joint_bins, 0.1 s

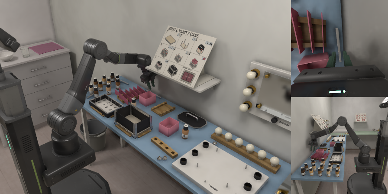R joints -6 46 61 -3 56 99, 737 -3 76, 30 -1 -95, 95 -2 30, 23. Torso joints 245. Base. Camera -386 -1127 908, 60 63 -50, 73 -69 0

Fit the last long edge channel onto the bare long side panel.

127 129 130 125 124 130 53 128 128 128 128
